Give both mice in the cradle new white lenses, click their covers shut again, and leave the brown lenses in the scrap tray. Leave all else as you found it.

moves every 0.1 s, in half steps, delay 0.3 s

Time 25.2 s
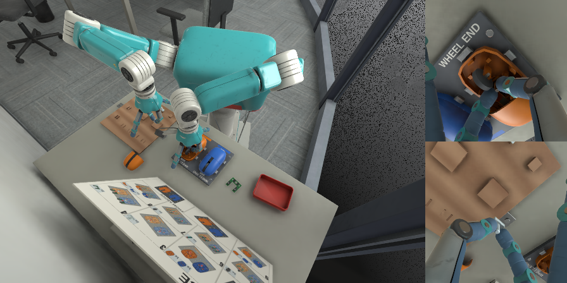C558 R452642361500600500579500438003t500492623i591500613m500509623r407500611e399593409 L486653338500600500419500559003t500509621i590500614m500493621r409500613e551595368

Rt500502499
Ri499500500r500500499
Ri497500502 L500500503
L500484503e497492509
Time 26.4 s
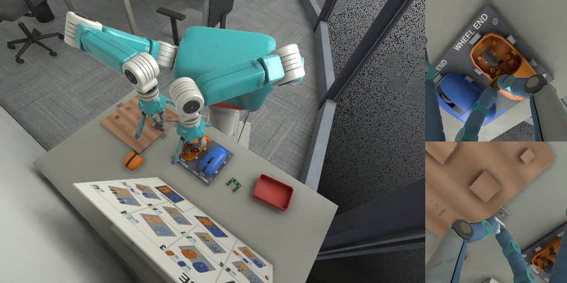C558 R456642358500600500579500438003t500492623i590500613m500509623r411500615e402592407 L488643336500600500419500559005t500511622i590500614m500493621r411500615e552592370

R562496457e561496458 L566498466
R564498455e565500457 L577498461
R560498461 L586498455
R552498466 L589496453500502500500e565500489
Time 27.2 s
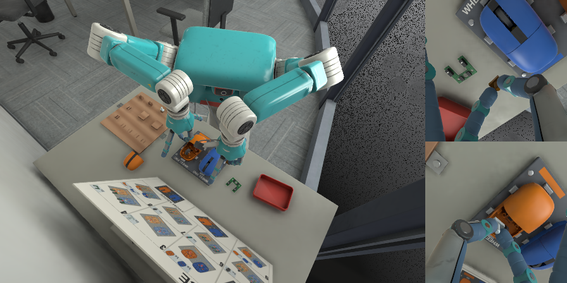C558 R479642342500600500579500439003t500493623i590500613m500509623r411500615e425592391 L519643320500600500420500560005t500511622i590500614m500493621r411500615e575590364

R508520497 L568496465e535510495
R503516500 L555496471e528508498
R501508502 L547498477
L536498482
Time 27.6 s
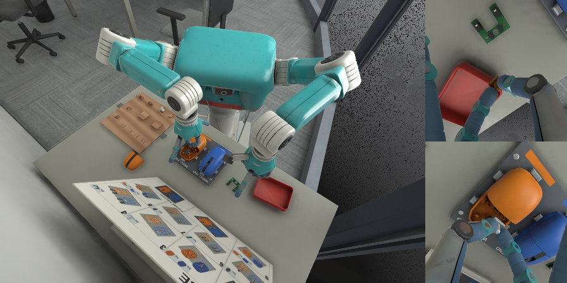C558 R484644338500600500579500439003t500493623i590500613m500509623r411500615e432593387 L537643310500600500420500560005t500511622i589500615m500493621r411500615e586591362

L527502486
L517514493
L508526497
L503518500
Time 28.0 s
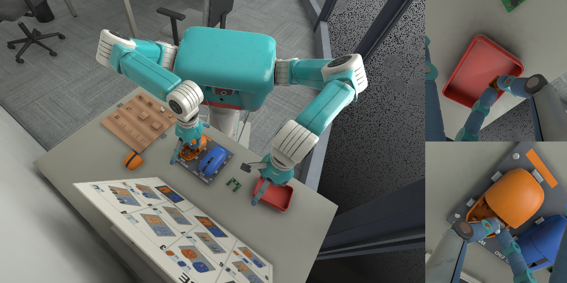C558 R485646338500600500579500439003t500493623i590500613m500509623r411500615e431594387 L547643305500600500420500560005t500511622i589500615m500493621r411500615e592593361

hold
hold
hold
R498510501500502500500 L500516503
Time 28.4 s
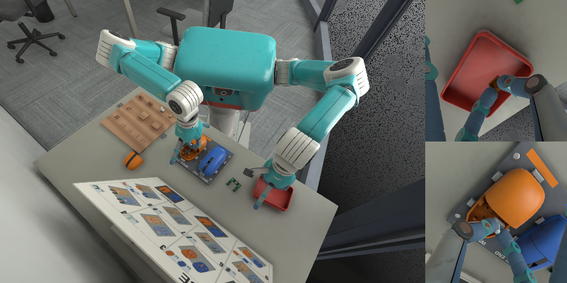C558 R485646338500600500579500439003t500493623i590500613m500509623r411500615e431594387 L548647304500600500420500560005t500511622i589500615m500493621r411500615e594595360

R497522502 L500534503
R497522502 L501534502
R500514503 L500522503
R502510503 L501508504
R501510502 L500502503
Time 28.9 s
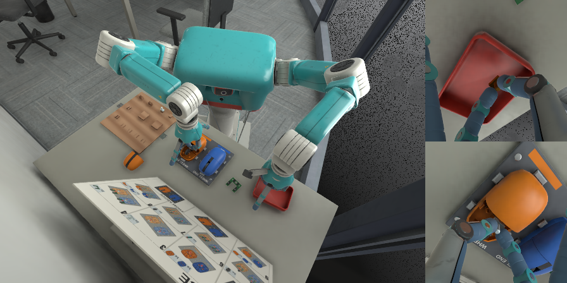C558 R484650338500600500579500438003t500493623i590500613m500509623r411500615e430595386 L548652304501600500420500560005t500511622i589500615m500493621r411500615e595596359

R501506502
hold
hold
Rt500501499m500499499r498500499 L501496502r498500498
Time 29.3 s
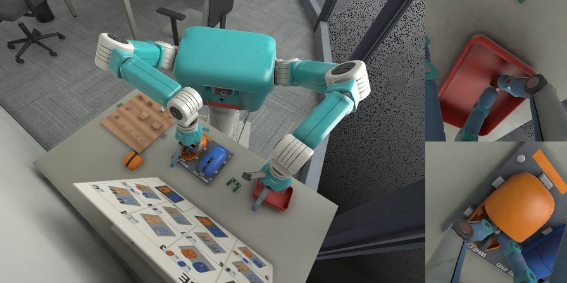C558 R484653338500600500579500438002t500493623i590500613m500508623r411500615e430596385 L548655305500600500420500560005t500511622i589500615m500493621r411500615e595597359

R500498503t500501500m500500501r499500500 L501494502t500502500i505500496m500496501r495500496
R500496503t500498500m500502500 Lt500504501m500492502r494500495
R501494502t500497500m500503500 L500492500t500505501m500492502r495500496
R500484500t500495500m500504499 L500482500m500494501
R501474502m500503500 L500470503i503500497r497500497
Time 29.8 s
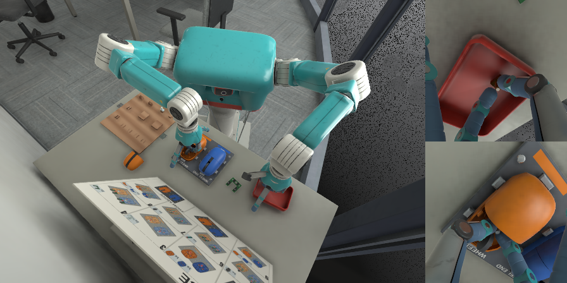C558 R484652338500600500579500438003t500493623i590500613m500509624r411500615e430596385 L548654305500600500420500560009t500513623i590500614m500490622r410500614e595597359

R500464503i502500499r497500497 L500458503i503500497r497500497
R500460503i504500497r495500496e508484509 L500454503i505500495e491484511
R501472502i505500496r496500497 L500470503i506500494r494500495
hold
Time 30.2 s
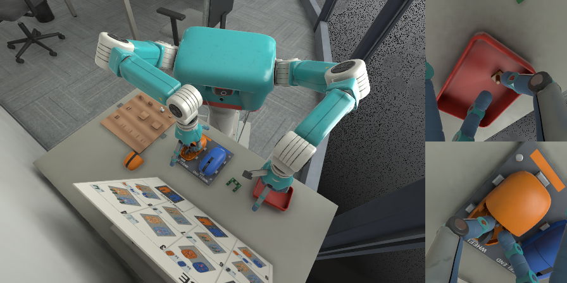C558 R484648338500600500579500438010t500488623i590500613m500512623r412500615e430595386 L548649305500600500420500560019t500516623i591500613m500484623r408500613e594595360

Ri503500497r497500497
Rr496500497 Li503500497r498500498
Li503500497m500499500
Rr494500495 Lt500508503m500492503
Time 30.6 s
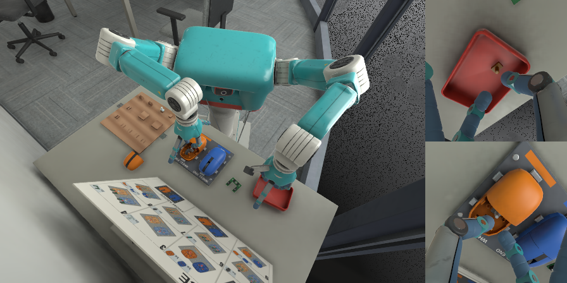C558 R484645338500600500579500438011t500488623i595500610m500512623r409500613e431593387 L548646305500600500420500560019t500516623i593500611m500484623r404500609e593594361

Rr497500497 Lt500526505m500474505
Rr497500497 Lt500542503m500455503
Lt500544498m500452498
Lt500533495m500465495
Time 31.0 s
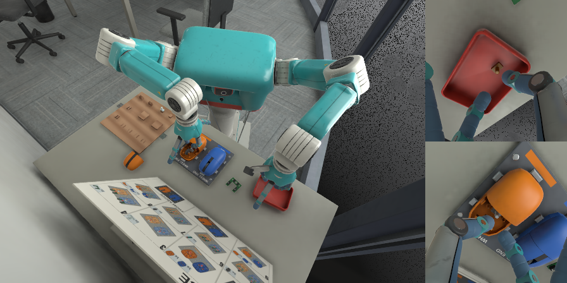C558 R484645338500600500579500438011t500488623i596500608m500512623r406500611e431593387 L548645305500600500420500560027t500520625i593500611m500480625r404500608e593594361

Lt500518495m500481495
hold
Lt500503499
hold
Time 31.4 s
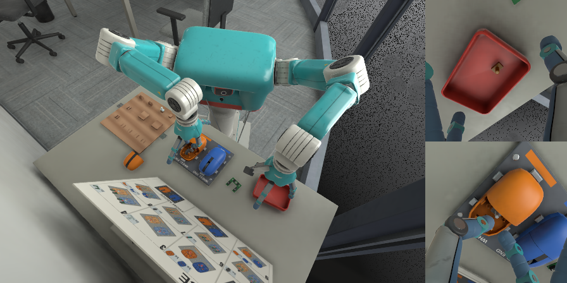C558 R484645338500600500579500438011t500488623i596500608m500512623r404500609e431593387 L548645305500600500420500560126t500570624i593500611m500430625r404500608e593594361

R496496501t500495500m500505500 L497498502t500495500m500504499
R473496497t500487500m500513500 L478500503500504503500t500487500m500512499
R447494491t500480500m500521500 L453502506500510503500
R426494485t500478500m500523500 L432506508500514500500t500490500m500511500
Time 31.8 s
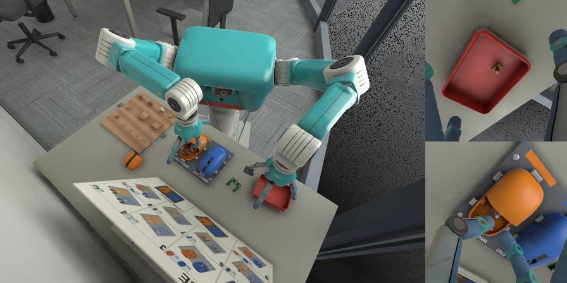C558 R484645338500600500579500438012t500487623i596500608m500513623r404500608e431593387 L548645305500600500420500560126t500572623i593500611m500429624r404500608e593594361

R415492483e453506516 L422508508500514500500t500493500m500512500
R411492484e454506518 L418508508500514500500t500495500m500512500
R411492484e455508516 L422508510500514500500t500495500m500511500
R411492484 L442516508500512500500t500495499m500512498
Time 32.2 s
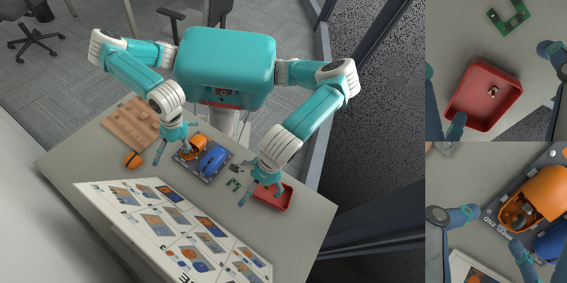C558 R469644335500600500579500438057t500464623i596500608m500535623r404500608e422595390 L534647306499600500426499567101t500558623i593500611m500443623r404500608e584596359

R411492484 L463524503498508501500t500493500m500512495
R413492483 L484516501t500492500m500512492
R416498485 L495502503t500491500m500513490
R444518490e479512508 Lt500492497m500512492
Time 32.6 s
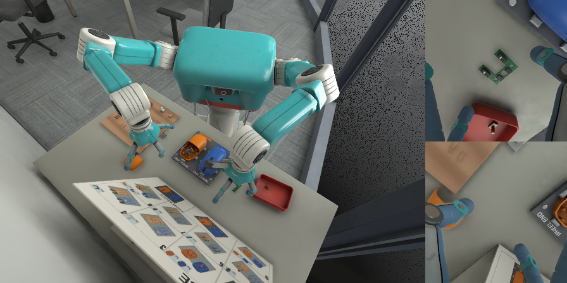C558 R449643331500600500579500438064t500461623i596500608m500539623r404500608e412597393 L521651307500600500432500573080t500551623i593500611m500458621r404500608e574599357

R473538497 Lt500492495m500504495
R493528500 Lt500490492m500503498
R498508501 Lt500488490m500503499
L501496502t500489493m500503500
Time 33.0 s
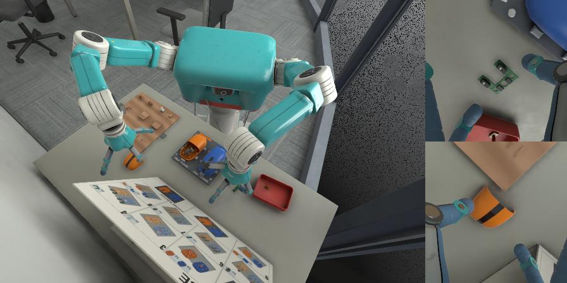C558 R436647329500600500579500438064t500461623i596500608m500539623r404500608e407601394 L520652307499600500432500573056t500540621i593500611m500471612r404500608e574599357

Lt500497500i502500498m500503499r502500502
Lt500505503i503500497m500501500r500500501
Lt500501499
Lt500498497
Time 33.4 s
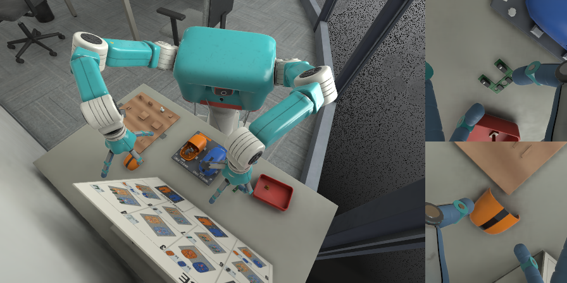C558 R436649329500600500579500438064t500461623i596500608m500539623r404500608e406601394 L520652307499600500432500573041t500528612i593500612m500474611r404500608e574599357

Lt500495497r499500499
hold
R500506503 L501510502
R498524504500498500500 L498532501500498500500t500498499
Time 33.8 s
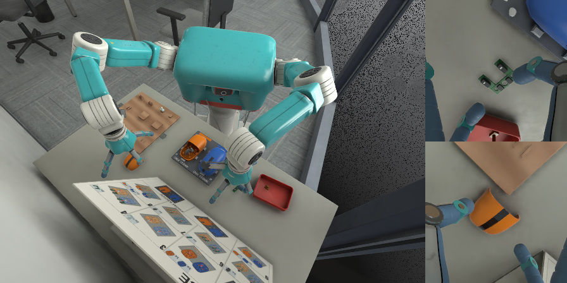C558 R436649329500600500579500438064t500461623i596500608m500539623r404500608e406601394 L520652307499600500432500573041t500529612i592500612m500474611r405500610e574599357

R498534504 L500542500t500499500
R500532503 L500534500t500499500
R501522502 L501518502
Le496498501
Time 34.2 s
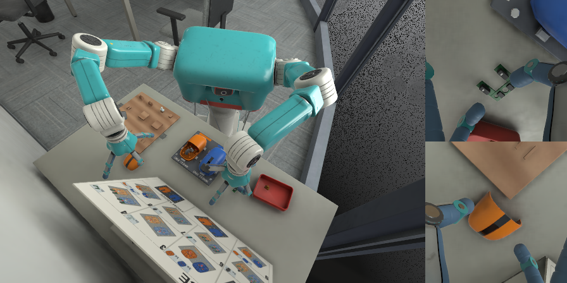C558 R436653329500600500579500439064t500461623i596500608m500539623r404500608e405602394 L520657307499600500431500573039t500527611i592500612m500474611r405500610e574600356

Li503500497
L500500503
Li504500496m500500501
hold
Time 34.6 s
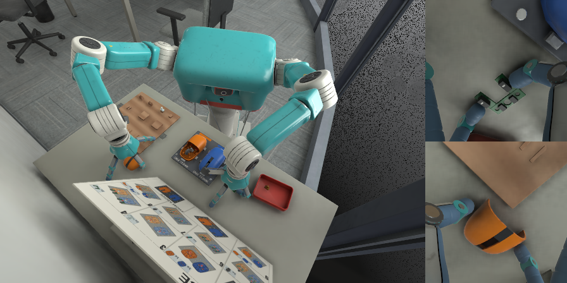C558 R436657329500600500579500439064t500461623i596500608m500539623r404500608e404604394 L520661307499600500431500573038t500526611i592500612m500474611r405500610e574602356

R500498503t500505500m500495500 Lt500495500m500504501
L502500503502500499500
R500500500t500505500 Lm500504500
Rt500505500m500495500 Lt500500499i503500497m500501499r499500499
Rt500505500m500495500 Lt500499498i501500499m500503498r501500500
Rt500505500 Li499500500r502500502
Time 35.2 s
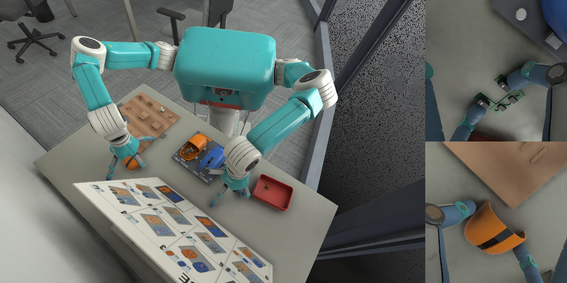C558 R436657329500600500579500439057t500465623i596500608m500535623r404500608e404604394 L520661307499600500431500572034t500523612i593500611m500476611r405500610e574601356

Rt500502499i500500501m500495499r501500501 Lr502500502
R500498503t500502499i498500502r504500503 L500496503i499500501r502500501
R500486503t500504499i497500503m500493499r505500504 L501482502
R500462503i495500504r505500504 L501458502
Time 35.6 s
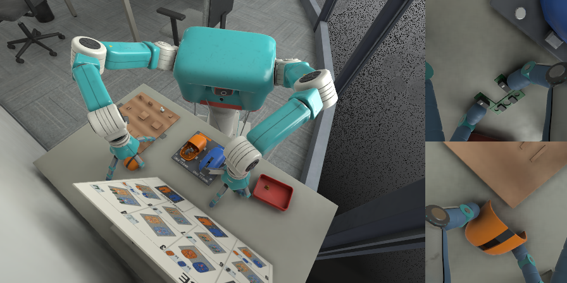C558 R436657329500600500579500439052t500469624i596500608m500534623r404500609e404604394 L521661307499600500431499572034t500524611i592500612m500476610r407500611e574601356

R507444514i495500504m500494499e508474511 L490436510i499500500r504500503
R520440535i495500504r503500503e502468523 L473426521499496498500
R528452558i495500504r504500503e491470533 L451440539499492498500
R538472576e481476540 L430470554500490500500i496500502r502500502
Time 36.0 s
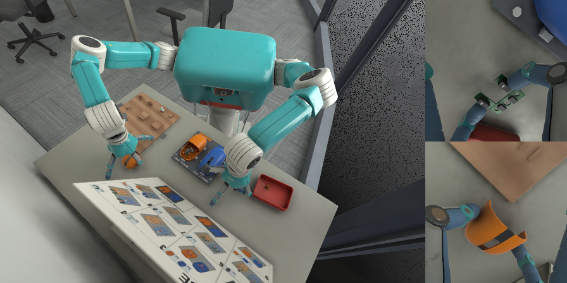C558 R436651330500600500579500439051t500468623i592500612m500533623r409500613e405602395 L520653308499600500431499572034t500524611i591500613m500476610r410500613e573599357

R545484586r501500501e480478541 L419492562500490500500
R544488588i499500500r501500501 L416498565500490500500
R541490584500502500500 L416498565500490500500i499500501r497500498
R537492571r499500499 L415498564500488500500
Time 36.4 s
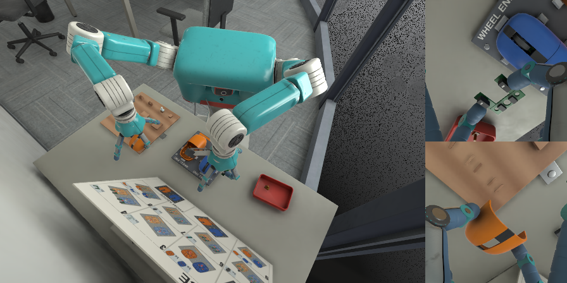C558 R444644345500600500579500439051t500468623i587500616m500533623r412500615e402596403 L506646318500600500426500568034t500524611i587500615m500476610r412500616e563595362

R525492551 L427504556500490500500
R512494524 L445518543501492502500
Ri499500501r501500500 L467522526
L486514512
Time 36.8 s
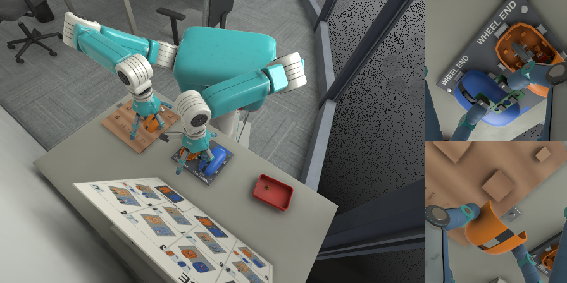C558 R452643361500600500579500438051t500468623i587500615m500533623r412500615e399593409 L488646331500600500421500561034t500524611i587500615m500476610r410500614e551596367

Rr502500502 L498504504498500501500
hold
hold
Rr499500499
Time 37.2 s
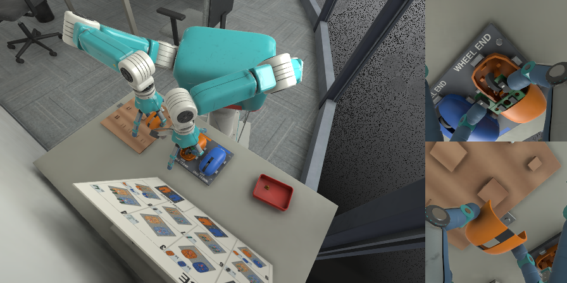C558 R452643361500600500579500438051t500468623i586500616m500533623r412500615e399593409 L483650335499600500420499560034t500524611i587500616m500476610r410500614e548597368

Rr497500498
L500502503
L500512503499502498500t500499500m500503500e496502501
L498516501i501500500m500502500r499500499e494502502
L498514501i501500499
